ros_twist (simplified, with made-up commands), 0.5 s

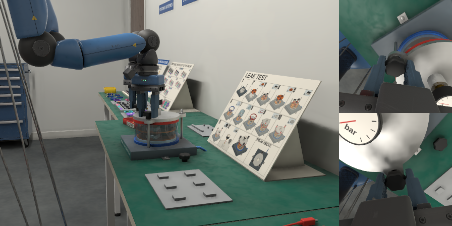R 443 -151 143, 1 0 -100, 71 -70 0, 35. L 450 8 145, 0 0 -100, 71 -70 0, 34. Base. Camera 146 -1206 342, 32 93 -18, 94 -33 1

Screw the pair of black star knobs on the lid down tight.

right_twist: {linear: {x: -0.001, y: 0.000, z: 0.000}, angular: {x: 0.00, y: 0.01, z: -2.18}}
right_gripper: {position: 0.023}
left_twist: {linear: {x: -0.001, y: -0.001, z: 0.000}, angular: {x: 0.00, y: -0.02, z: -2.20}}
left_gripper: {position: 0.023}
cmd_vel: {linear: {x: 0.000, y: 0.000}, angular: {z: 0.000}}
